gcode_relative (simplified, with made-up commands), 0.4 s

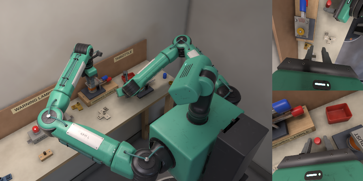R 617 -64 24, 66 -18 -73, -26 -97 1, 42. L 644 116 183, 0 -1 -100, -100 3 0, 30. Base. Camera -247 549 1041, 55 -46 -69, -66 -75 -2

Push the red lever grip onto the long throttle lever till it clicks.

T1 G91 G1 X-0.2 Y-0.2 Z-3.7 A0.0 B0.0 C0.0 S2.2
